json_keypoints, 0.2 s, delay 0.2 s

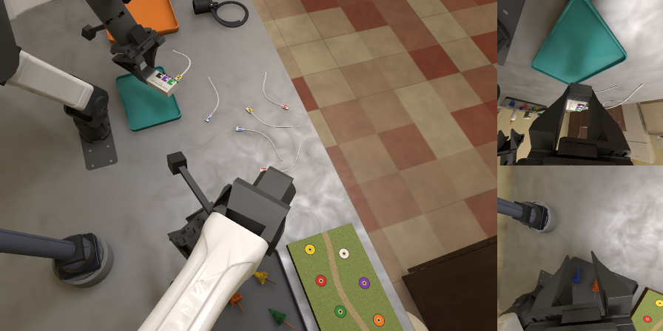R 195 -38 154, -34 26 -90, 85 48 -19, 38. L 205 373 80, 33 -39 -86, 81 59 4, 36. Camera 209 -220 733, 20 40 -89, 94 -33 7
{"right": {"points": [236.1, -68.9, 262.6, 170.2, -52.2, 159.5, 219.7, -24.1, 148.7]}, "left": {"points": [165.4, 420.1, 182.8, 227.7, 389.3, 81.1, 182.7, 356.6, 78.7]}}

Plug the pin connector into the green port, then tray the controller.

{"right": {"points": [236.0, -68.9, 262.5, 170.1, -52.2, 159.5, 219.6, -24.2, 148.7]}, "left": {"points": [121.6, 429.7, 151.8, 179.2, 404.8, 47.0, 148.6, 371.0, 48.2]}}
